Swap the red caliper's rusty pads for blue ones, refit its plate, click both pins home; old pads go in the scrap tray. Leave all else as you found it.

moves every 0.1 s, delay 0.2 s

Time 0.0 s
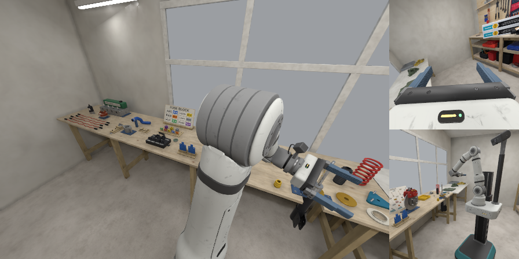C530 R607588304568507427427521435110e518526293 E454531

hold
B500500498
B500500492
B500500482
B500500470
B500500460
R500500499 B500500448
B500501437
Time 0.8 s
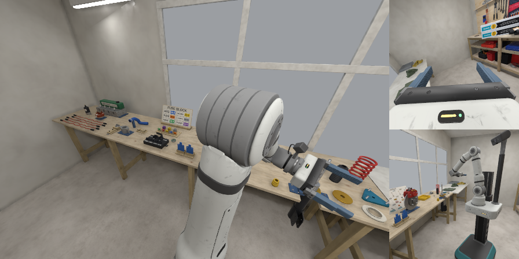C530 R607588304568507427427521435110e518526293 E454531

R501500499 B500501427
B500502419
B500502411
B500503403
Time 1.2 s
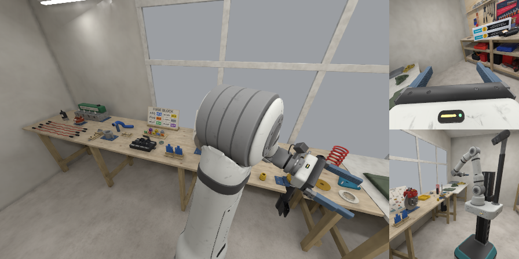C530 R607588304568507427427521435110e518526293 E454531

B500503397
R500500500 B499505392
R500500498500501500500 B500505388
B501505384
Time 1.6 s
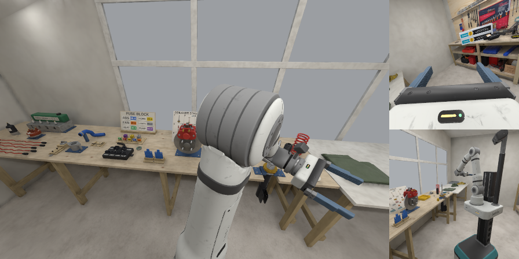C530 R607588303568507427427521434110e518526293 E454531

B500507381
B499509382
B502507383
B503508383
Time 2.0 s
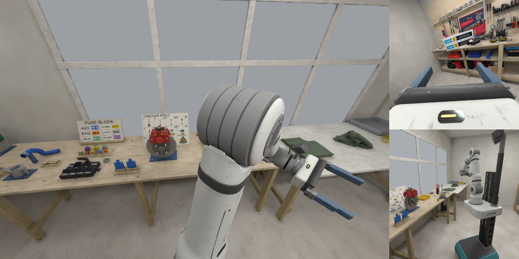C530 R607588303567507426427521435110e518527292 E454531

B499514394
B501512402
B504509409
B502515420
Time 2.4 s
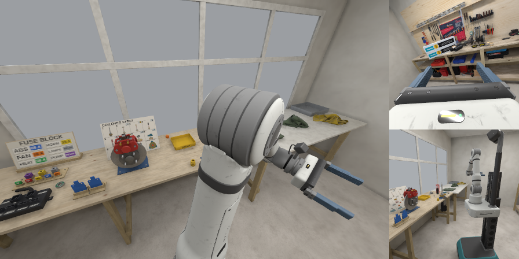C531 R607588303567507426427520435110e519527291 E454531

B502516426
R499499497 B505514431
R500502510499499500500 B503517438
B502519448
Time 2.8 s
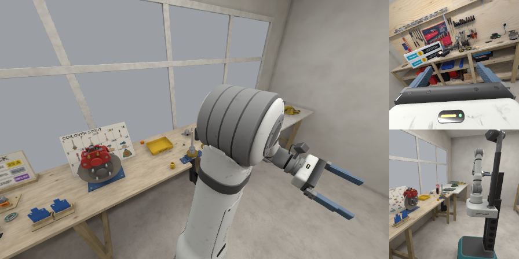C530 R607588304567507426427521435110e519526295 E454531

B504518458
R500501506 B504518465
B503520474
B504520481
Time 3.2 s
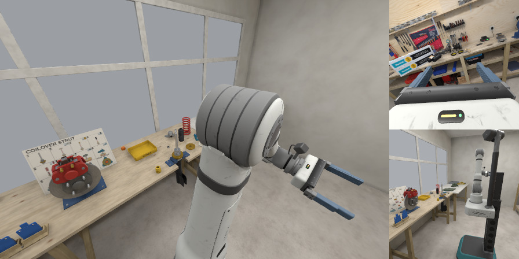C530 R607587304568507427427521435110e518526295 E454531

B507520483
B514520479
B523519470
B532518458
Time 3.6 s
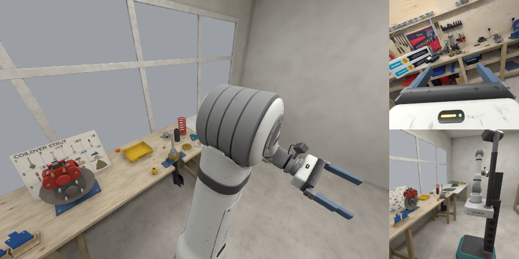C530 R607588304568507427427521435110e517526293 E454531

B539517444
B546516434
B550514425
R500500500 B553512420
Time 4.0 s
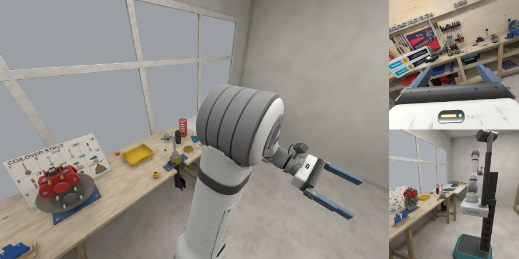C530 R607588304568507427427521435110e517526293 E454531

B553511416
B552510415
B549508415
B544507420
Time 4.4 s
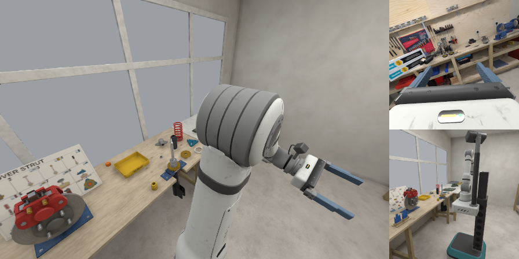C530 R607588303568507427427521435110e518526293 E454531

B536507425
B528506433
B519505441
R501500501 B510504451
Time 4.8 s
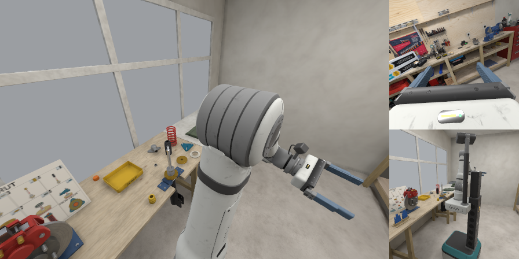C530 R607588303568507427427521435110e517526294 E454531

hold
R501500499
hold
R499500502
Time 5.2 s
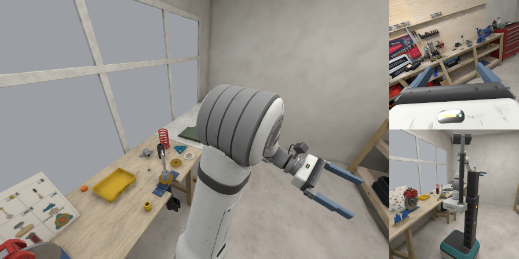C530 R607588304568507427427521435110e518526293 E454531

hold
hold
hold
hold
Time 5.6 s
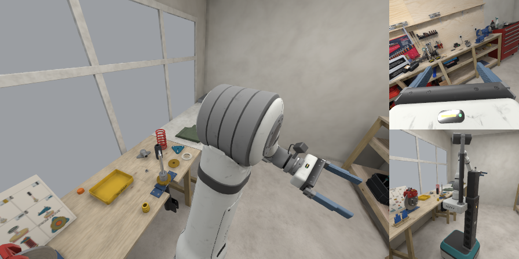C530 R607588304568507427427521435110e518526294 E454531

B500500500
E508502
E528506
E558513
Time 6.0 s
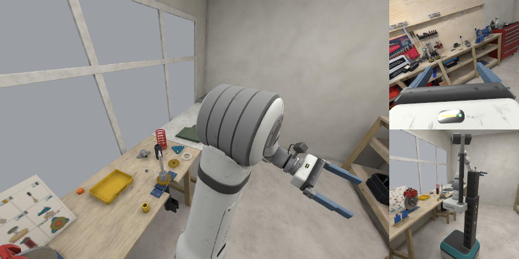C530 R607588304568507427427521435110e518526293 E454531

E591520
E619526
E640531
E651533
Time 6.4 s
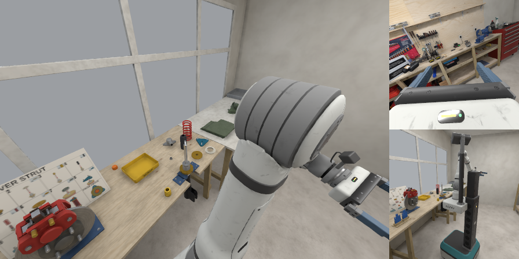C534 R623586274546507412413521456110e535525287 E469534

E653534
E644532
E625528
E597522
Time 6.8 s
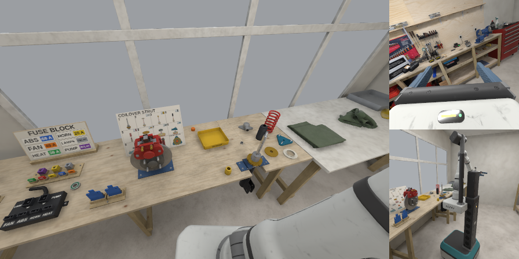C541 R630584202492507401403521510110e561522261 E501541

E563514
hold
hold
hold
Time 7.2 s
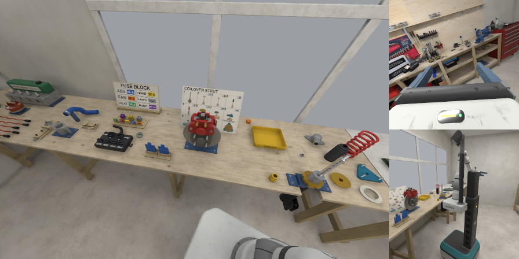C547 R604581148448507415418521553110e570520232 E528547

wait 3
R501500501500500500460
R508500504501497500460
R519501510502493500460
R534502519503488500460
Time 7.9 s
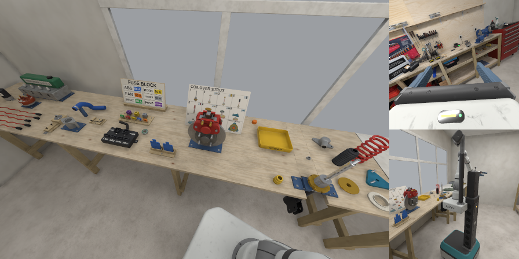C547 R600581144444507418420521556110e570520228 E531548

R548503526504484501460
R554504532505481501460
R555505537505479501460
R552504541505479502460
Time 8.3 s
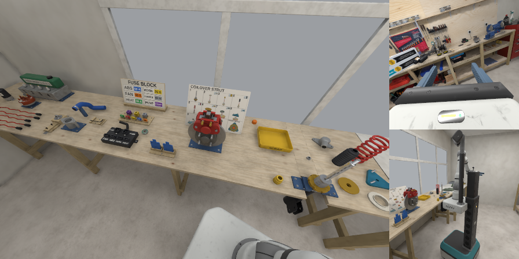C547 R614582151458510410412518543080e571520232 E531548

R550504544505479502466
R547505547505479502500
R544505551504480502500
R540504554504480502500
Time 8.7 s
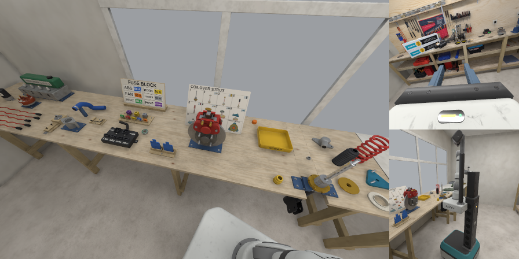C547 R634584166483516403403514519049e571519236 E531548

R537505556504479503500
R532504558504479503500
R529505560504480503500
R525505563504480503500
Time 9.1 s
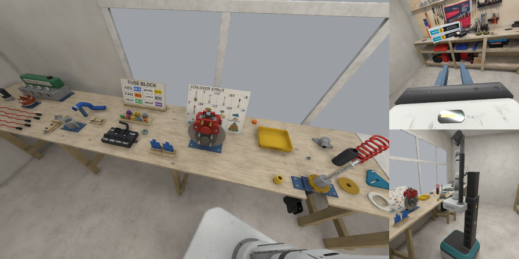C547 R655586192516522404401510486028e570519241 E531548

R521505564503480503500
R516505565503480503500
R513506566503480504500
R509506567502480504500
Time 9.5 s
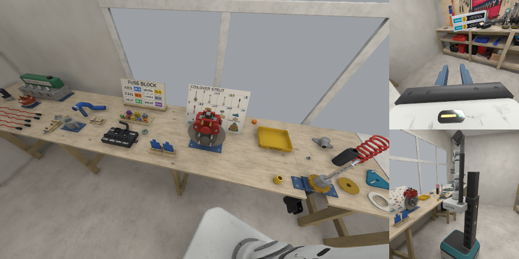C547 R665588219542528414409507458028e568519245 E531548

R504506567502480504500
R499506567502480503500
R495506566502481503500
R491507566502481504500
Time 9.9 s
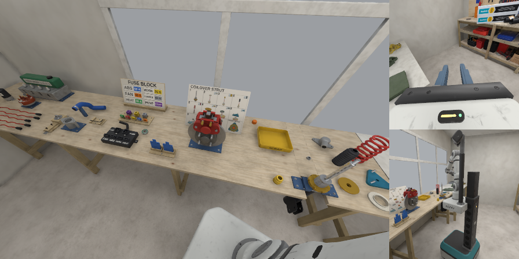C547 R669590244561533428423504436028e567519248 E531548

R488507566501480504500
R483507565501480504500
R479507564501481504500
R475507562501481504500
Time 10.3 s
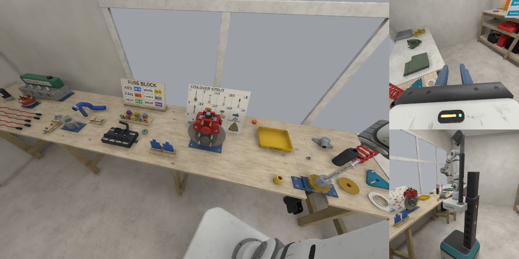C547 R665594277579538452447502415028e564519251 E531548

R472508561501481504500
R468508559500481504500
R464508557500481504500
R461508554500481504500
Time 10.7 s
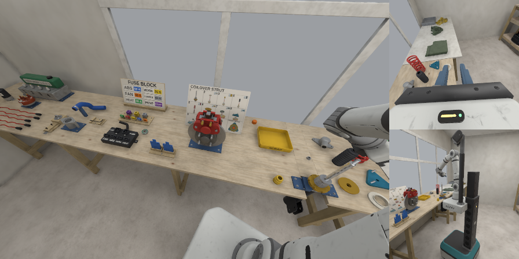C547 R655597304587543475472500404028e562519254 E531548

R458508552500481503500
R454508550500481503500
R451508547499481504500
R449508543499481504500
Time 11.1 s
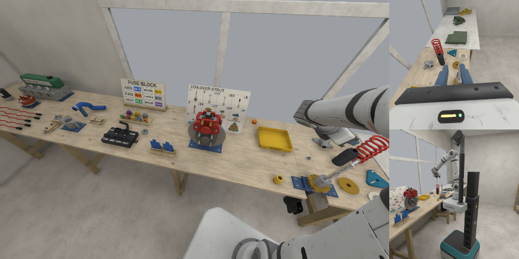C547 R638600327588548500500499400028e559519257 E531548

R447508540499481503500
R444508537499481503500
R442508534499481503500
R440509530499481503500
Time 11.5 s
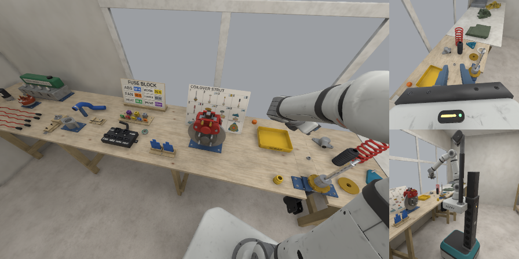C547 R619603344583552520524498403028e555519258 E531548

R439509527499482503500
R440508523499482503500
R442508519499483503500
R446507514499485502500
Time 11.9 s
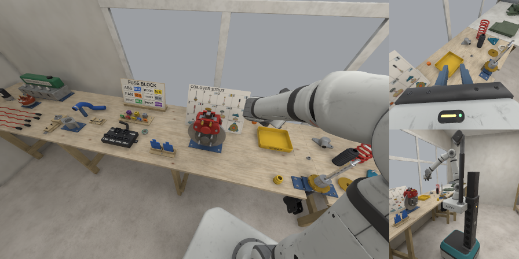C547 R594607358573555541550498413028e551520259 E531548

R450506511499486502500
R454506508499487502500
R457506505499488502500
R457505504498488502500
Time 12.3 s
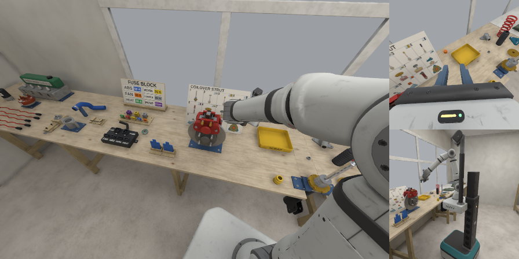C547 R567610366558558557571498429028e548520260 E531548

R457505503498488501500
R457505501499488501500
R458505499499489502500
R458505497499489502500
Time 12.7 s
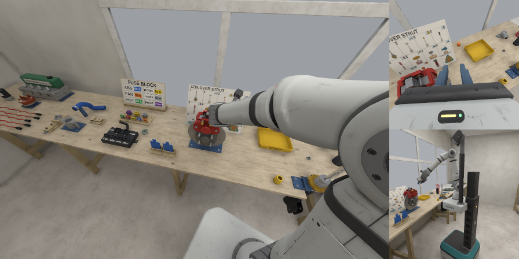C547 R550612368548560564581498441028e545520260 E531548

R458505495499488501500
R458505494499488501500
R458505493499489501500
R462505494499490501500
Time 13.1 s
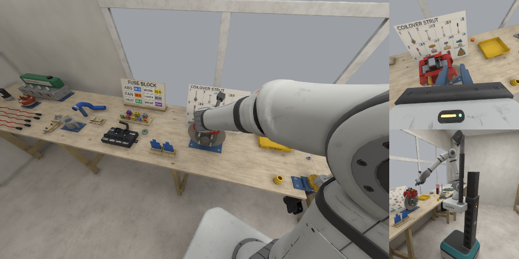C547 R529615366533562571591499458028e542520260 E531548

R468504495499491501500
R478503496499494501500
R487501498499496501500
R494500500
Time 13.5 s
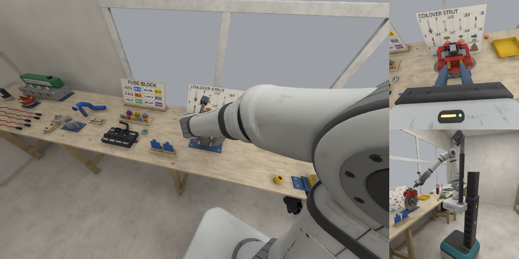C547 R513617364522564574596499472028e539521260 E531548

R498500500
hold
hold
hold
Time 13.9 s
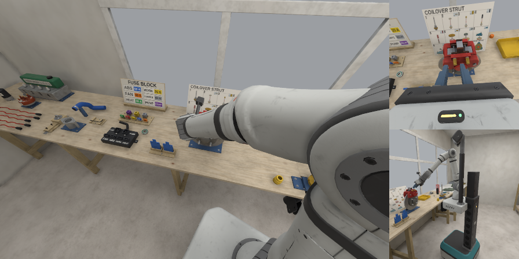C547 R509617363519564574597500476028e538521260 E531548

R501503503
R502508506500499500500
R504516511499499500500
R506521515
R506519516499499500500
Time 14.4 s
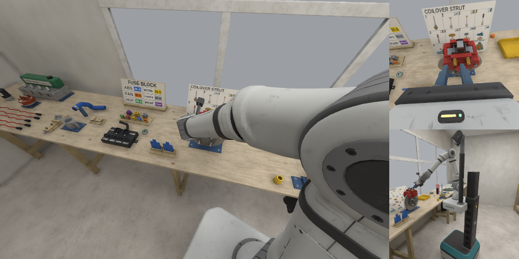C547 R510620365518565574597500477028e537521261 E531548

R504515513
R503509508
R501505505
R501502502
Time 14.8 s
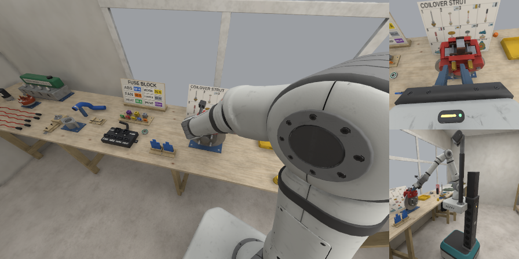C547 R512627371517566573597500477028e534524269 E531548

hold
R500500500
R500500500500500500472
hold
hold
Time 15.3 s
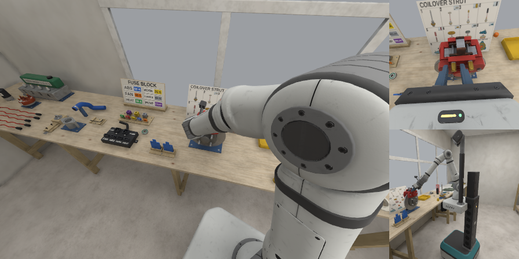C547 R512628372517566573597500477028e534525271 E531548

hold
hold
hold
hold
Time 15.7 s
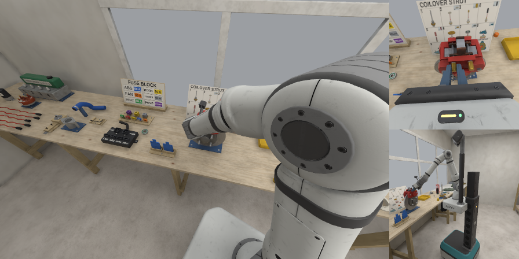C547 R512628372517566573597500477012e534525271 E531548

hold
R499500497
R498500494
R497500487
R495499479
R494499473
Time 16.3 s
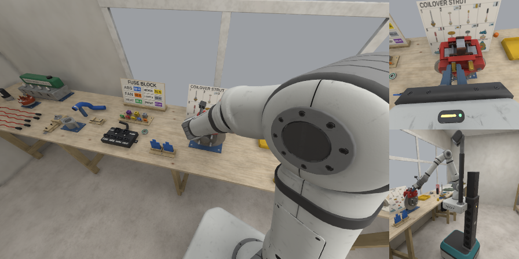C547 R512628371517565574597500477011e534524270 E531548

R494500472
R494500473
R494500474500500500500
R495501478501500500500
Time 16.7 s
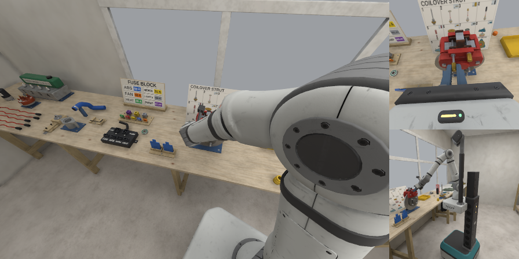C547 R510628364517565574597500477011e534523266 E531548

R496502484502500500500
R499504494504500499500
R499504499505500499500
hold
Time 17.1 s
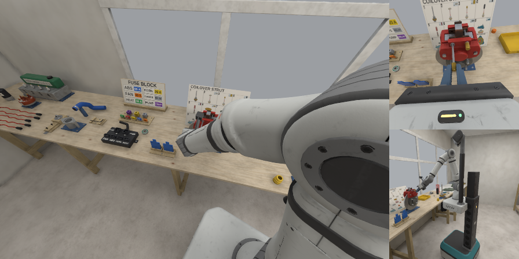C547 R508629357517563575597500477011e534522263 E531548

R500501500501500500500
hold
hold
R500500500500500500517
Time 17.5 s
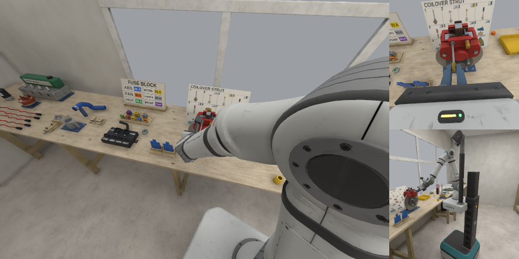C547 R508630356518560578597500477010e533523264 E531548

hold
hold
hold
hold
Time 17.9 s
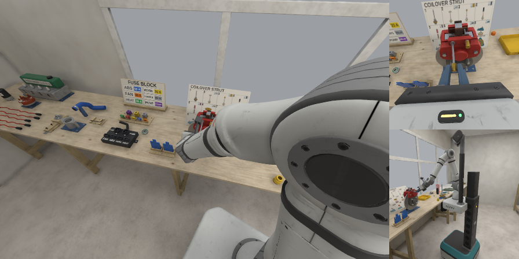C547 R508630356518559578597500477017e533523264 E531548

hold
R500498500
R501494500499500500500
R501489501497500500500
R505483503496500501500
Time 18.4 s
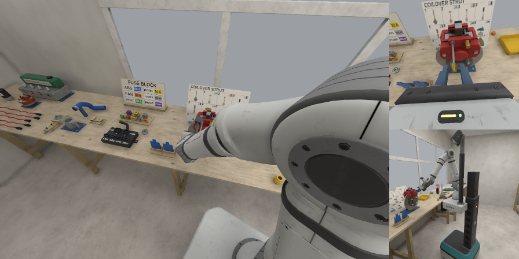C547 R508630356518559578597500477027e533523264 E531548

R510481505496500501500
R518487509497500501500
R525496514498500501500
R525504518498500500500
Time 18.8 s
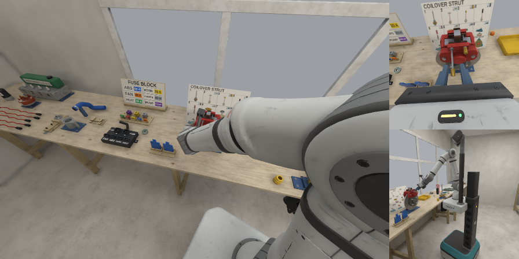C547 R510624357518563576597500477027e538521259 E531548

R521508519
R513511518
R506512515
R503509510
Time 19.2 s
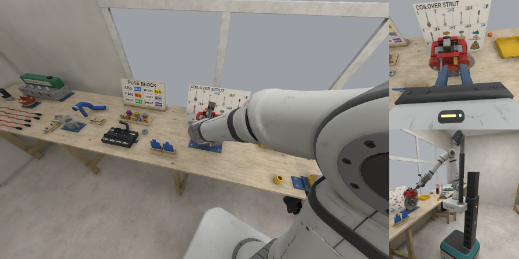C547 R520624365517566573597500478027e540521262 E531548

R501505505
hold
R500500501
hold
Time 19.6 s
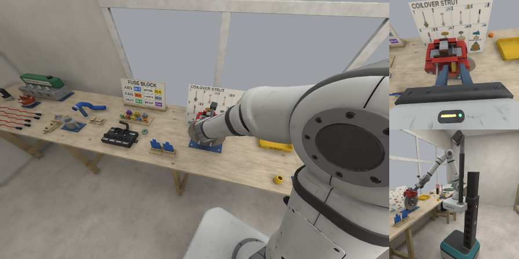C547 R522628369517566573597500477027e539523268 E531548

R500500500500500500472
hold
hold
hold
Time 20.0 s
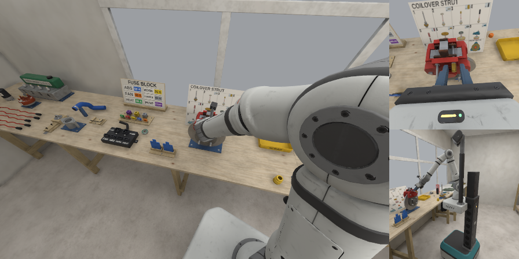C547 R522628370517566573597500477027e539523268 E531548

hold
hold
hold
hold
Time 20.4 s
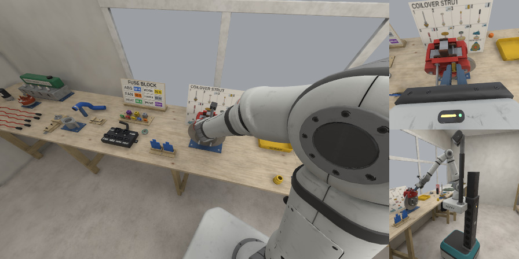C547 R522628370517566573597500478011e539523268 E531548

R500500497
R499500493
R497500487
R495499479
R494499475
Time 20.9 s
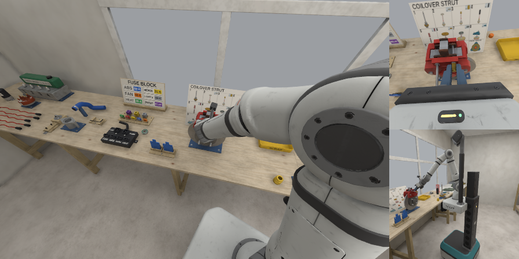C547 R522628368517565574597500478010e539523267 E531548

R494500474
R494500475
R495500476500500500500
R495501479501500500500
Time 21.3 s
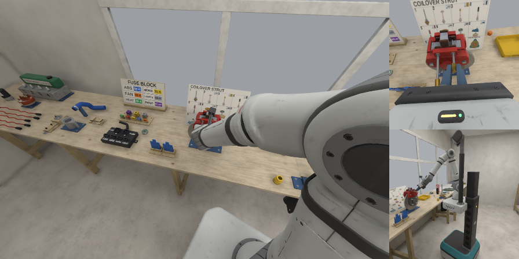C547 R520628361517565574597500477010e539521262 E531548

R497502487503500500500
R499504495504500499500
R500504499505500498500
R499502500
